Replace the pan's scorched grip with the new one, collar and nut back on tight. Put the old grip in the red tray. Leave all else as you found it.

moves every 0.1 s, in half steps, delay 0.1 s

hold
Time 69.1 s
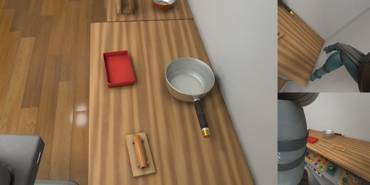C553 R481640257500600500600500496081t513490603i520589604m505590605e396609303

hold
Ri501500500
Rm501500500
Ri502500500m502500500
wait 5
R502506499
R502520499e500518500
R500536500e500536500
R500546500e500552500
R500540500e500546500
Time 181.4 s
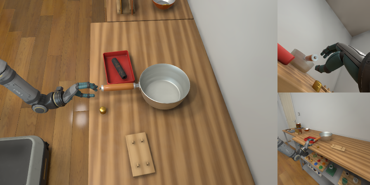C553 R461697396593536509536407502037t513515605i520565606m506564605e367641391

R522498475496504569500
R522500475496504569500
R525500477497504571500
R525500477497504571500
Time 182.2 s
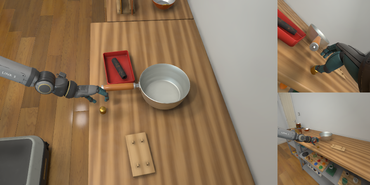C553 R468699388536593502593464502037t513515605i520565606m506564605e356630383

R524500475497504567500
R514502484498502546500
hold
R499500498500500506500
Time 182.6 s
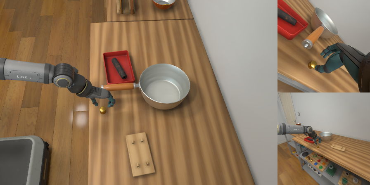C553 R471700384501600500600499500037t513515605i520565606m506564605e366641375

hold
hold
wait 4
R496524501
R493550504
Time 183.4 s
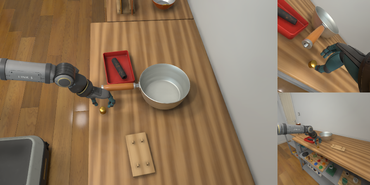C553 R471700384500600500600500500037t513515605i520565606m506564605e367642375

R493564504
R496556501500498500500
R498534499
hold
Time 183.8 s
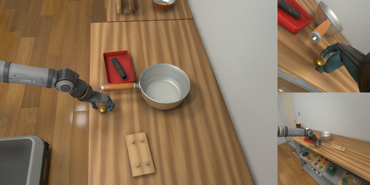C553 R470709385500600500600500501037t513515605i520565606m506564605e368643375

R500502500
hold
hold
Rt500503500i500496500m500497500
Rt500505500i500493500m500495500
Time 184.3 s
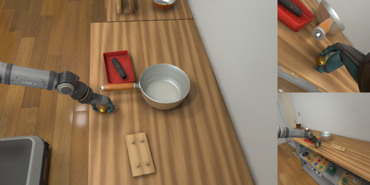C553 R470711385500600500600500501037t513515605i520565606m506564605e368643375

Rt500505500
Rt500505500i500493500m500495500
Rt500504500i500493500m500495500
Rt500504500i500493499m500495500
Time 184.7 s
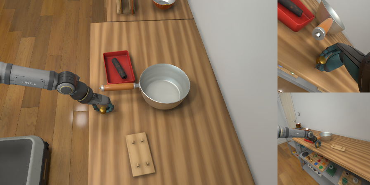C553 R470711385500600500600500501025t513520605i521557606m506558605e368643375

Rt499500500i499498499m500495500
Rt500503499i499496499m500499500
Rt501511498i499494499m500497499
Rt502517496i499491498m499495498
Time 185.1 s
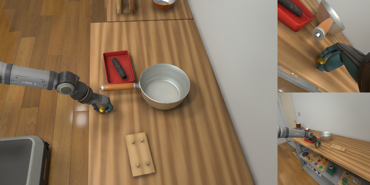C553 R470711385500600500600500501022t513520605i520554606m506555606e368643375

R499494498499500498500t502519495i498491497m499493497
R494466502499500490500i498490497m499492497
R489438505501500479500i498490497
R481438513502498460500t501517495m500492497
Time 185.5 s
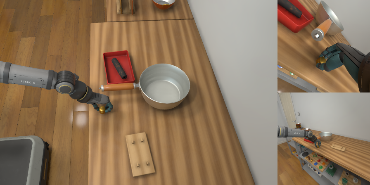C553 R470708385503600500600497501019t513522605i520553606m505555605e368642375

R474460517504498445500
R469484523505496434500
R467490523506496432500e455462580
R467490523506494430500
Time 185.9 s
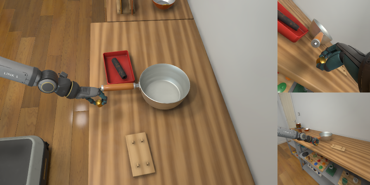C553 R466701388535594502594465502019t513522605i520552606m505555605e357631380

R469490517504496431500
R471494514502498429500
R471496516502498431500
R472498520504498431500
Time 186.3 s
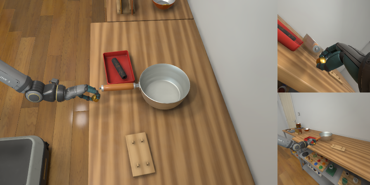C553 R462699392570571506571430503019t513522605i520552606m505555605e354629390

R474498519504498431500
R475500521503498429500
R475502521503496429500
R477502521503496429500
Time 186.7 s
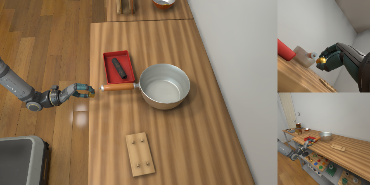C553 R458697396593536508536407502019t513522605i520552606m505555605e363637394

R478504518496494433500
R487504514462494450500
R498502507419494468500
R505500503389498480500e496512538
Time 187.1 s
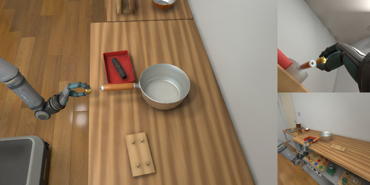C553 R455697399599502510500401514019t513522605i520552606m505555605e373652396

R506500498378498485500
R506500498377500488500
R506498498375500488500
R506498498375500488500e472492557
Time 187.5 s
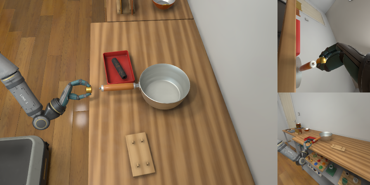C553 R456697399599500511492436576019t513522605i520552606m505555605e371653403

R506498498374500486500
R506498498376500486500
R508498498376502486500
R508498498377502488500e451514578
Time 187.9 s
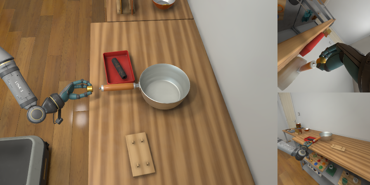C553 R456697399599500511489508599019t513522605i520552606m505555605e366652413

R508496498383502488500e451526578
R515496500419500491500
R523496500459500494500
R521500501
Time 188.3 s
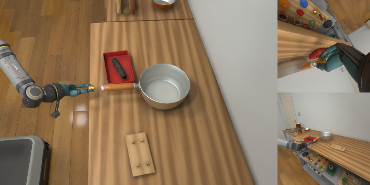C553 R458696400599500511492566575019t513522605i520552606m505555605e358655426

hold
hold
hold
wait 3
R506500498
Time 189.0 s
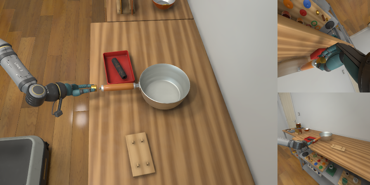C553 R460697400599500511492567574019t513522605i520552606m505555605e358656426

R512502497
R512504497
hold
hold
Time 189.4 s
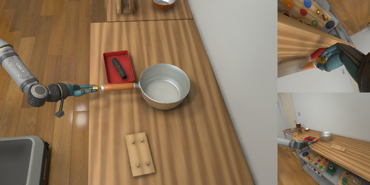C553 R462697399599500511492567574019t513522605i520552606m505555605e359657425

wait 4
R504498501
R509498502t501517495m500491496
R513498503
R515498500
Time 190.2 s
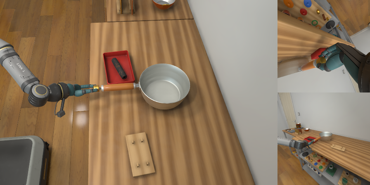C553 R463697400599500511492567574019t513522605i520552606m505555605e360657425

R510498499
hold
hold
R502500499
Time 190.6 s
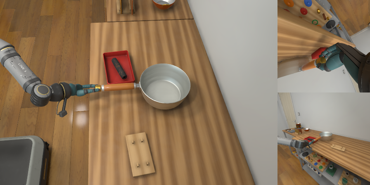C553 R464697400599500511492567574019t513522605i520552606m505555605e361657424

hold
hold
R502498499513500503500
R502498499530500504500
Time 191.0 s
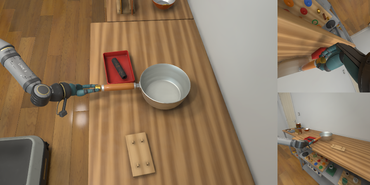C553 R464697400599500511492567574019t512522605i520552606m505555605e361658424

R502500499555500506500
R502500499576500506500
R502500499598500511500e538492440
R502500499615500512500
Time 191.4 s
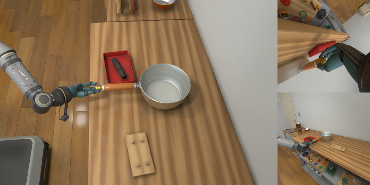C553 R464697400599500511490537592018t511522604i520552606m505555605e364655419

R502498499626500514500
R500498500630500513500
R500498500630500513500
R500498500628500513500e525518454
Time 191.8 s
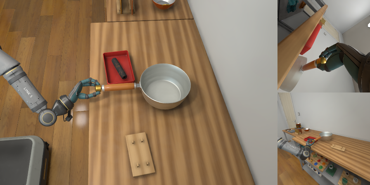C553 R465697401599500511490463592018t511522604i520551606m505555605e371655408

R500498500628500513500
R500498500628500513500
R500498500628500513500
R500498500628500513500t504518495
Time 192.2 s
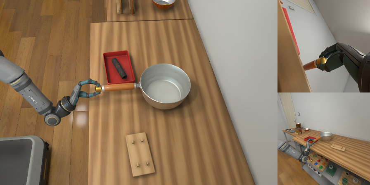C553 R465697401599500511496408539018t511522604i520551606m505555605e374658400

R500498500628500513500
R500498500628500513500
R502498499628500513500
R502498499628500513500
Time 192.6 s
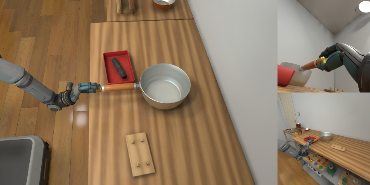C553 R465696400599500511504407462018t512522605i520551606m505555605e375657395

R502498499628500513500
R502498499628500513500
R502500499630500513500
R501500498630500513500
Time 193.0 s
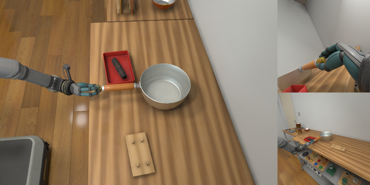C553 R465696400599500511510462408018t512522605i520551606m505555605e374652389

R501500498628500515500
R501500498628500515500
R501500498628500513500
R501500498628500513500
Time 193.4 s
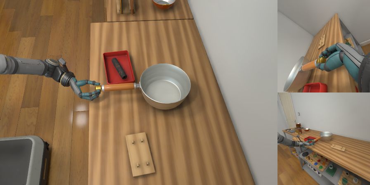C553 R465696400599500510509539408018t512522605i520551606m505555605e369644380

R501500498628498513500
R499500498625498512500e462480419
R499500498608498510500
R499498498583500509500
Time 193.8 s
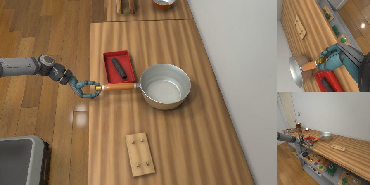C553 R465696400599499510504592462018t512522605i520551606m505555605e362638368

R496500499549498505500
R493500498
R493500498506498500500
hold
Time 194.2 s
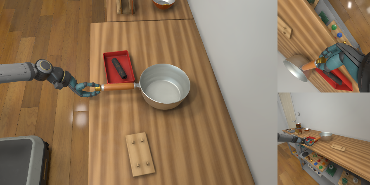C553 R464696400599500511501600491018t512522605i520551606m505555605e359638360

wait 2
R498500499498500501500t502509498i499496499m500495498
Rt500501500i500499500m500499500
R499500498494500500500t500499500i500501500m500501500
R499498498489500499500t500499500i500502500m500502500
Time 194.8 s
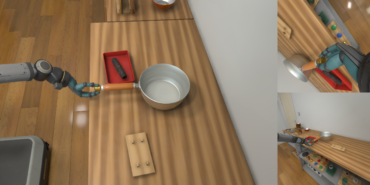C553 R464697400599500511501600491020t512521605i520552606m505556605e358637360

R500498500479500498500t500499500i500502500m500502500
R500498500468500496500t500498500i500503500m500503500
R500500500449500495500t500492500i500511500m500508500
R500500500428500493500t501486499i500515499m500512500
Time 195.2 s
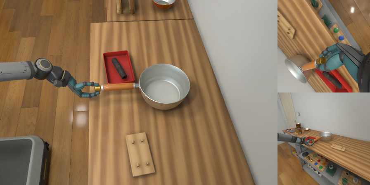C553 R464696400599500511502598480024t512519605i521555606m505558605e359637362

R500500500404502491500t501491499m500509500
R500500500385502488500e539524568
R500498500374502486500i499502500
R500498500368500486500t500501500
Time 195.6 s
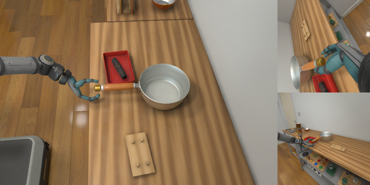C553 R464697400599500511507574433047t513509604i521569605m505569605e364638372

R501498502368500486500
R500500500368502486500
R500500500370502486500
R500500500370502486500
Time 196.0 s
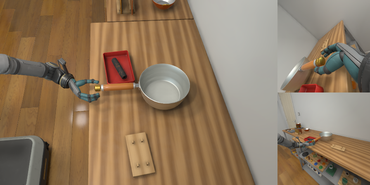C553 R464696400599500511511503401047t513509604i520569605m505569605e370645384

R500500500370500487500
R500500500370500487500
R499500498370500487500
R499500498370500487500
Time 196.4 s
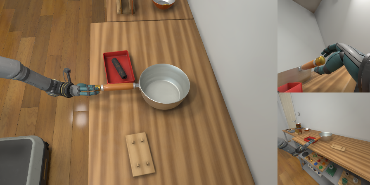C553 R464696400599501510508430429047t513510604i520569605m505569605e374653393

R499500498370500487500
R499500498368500488500
R499502498368500488500
R499500498370500487500
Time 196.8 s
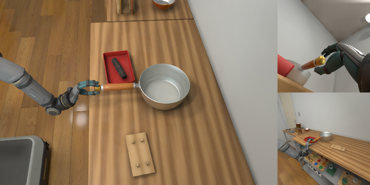C553 R464696400600501510500400501047t513510604i520569605m505569605e375657397

R499498498370500487500
R499498498370500487500
R499498498368500488500
R499498498368500488500
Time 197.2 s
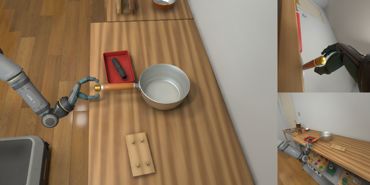C553 R464697400600500510493432573047t513510604i520569605m505569605e373656403

R499498498370500487500
R499498498370500487500e461494569
R499500498370500487500
R502498499368500488500
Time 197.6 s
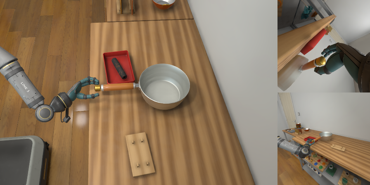C553 R464697400600500510490505599047t513510604i520569605m505569605e367653413

R502498499368502488500e446528585
R500498500370502487500
R500498500370502487500
R500498500370502487500e442576576
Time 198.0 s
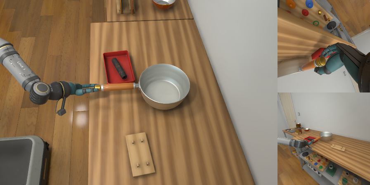C553 R464697400599500510494576565047t513510604i520569605m505569605e358658427

R499498498370502487500
R500500500373502489500e449608555
R500500500387502489500
R502500499409502492500
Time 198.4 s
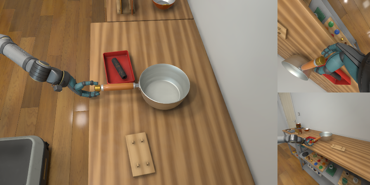C553 R463696401599500510501600491047t513510604i520569605m505569605e348672439

R502500499445500494500
R501502498474500497500
hold
hold
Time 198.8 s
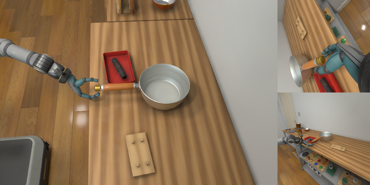C553 R464696401599500510505587450047t513510604i520569605m505569605e344683442

R499500498
hold
hold
R501500498
R501500496
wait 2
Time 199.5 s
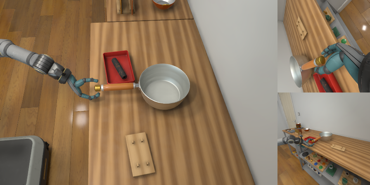C553 R464696401599500510505587450047t513510604i520569605m505569605e344683442

hold
Rt500503500i500497500m500497500
Rt500506500i500495500m500495500
Rm500495500
Rt500504500i500495500m500495500
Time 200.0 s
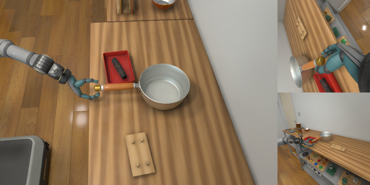C553 R464696401600500510505587450040t513513604i520566605m505566605e344683442

Rt500504500i500495500m500495500
Ri500495500m500495500
Rt500503500i500495500m500495500
Rt500503500i500495500m500495500
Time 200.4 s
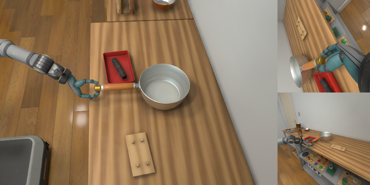C553 R464696401600500510505587450030t513517604i520560605m505560605e344683442

Rt500504500i500495500m500495500
Rt500504500i500495500m500495500
Rt500504500i500495500m500499500
Rt500502500i500498500m500498499
Rt500508498i500496498m500495497
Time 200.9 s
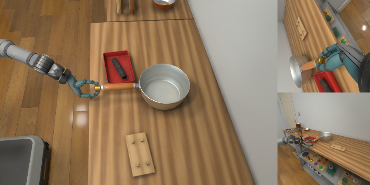C553 R464697400600500510505587450022t513520605i520555606m505556606e344683442

Rt501514496i499493497m500492496
R500500500502500501500t501516496m500492497
R499500498513500503500i499492498m500492498
R499500498530500502500t501515496e511480495
R499498496553500504500m500492497
